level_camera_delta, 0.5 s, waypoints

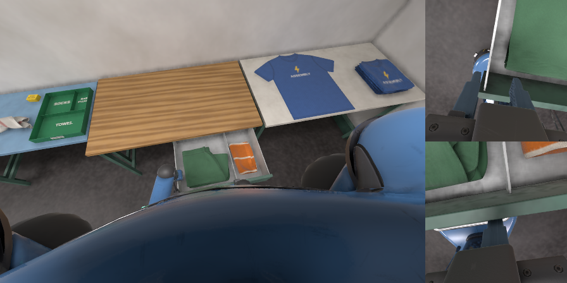R 143 972 143, -3 99 13, 98 0 20, 0. L -206 877 180, -2 100 8, 98 1 20, 46. Base. Camera 1083, 0 90 43, 100 0 0

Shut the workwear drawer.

R494501529504500500501 L500500500500500500500 B499500500
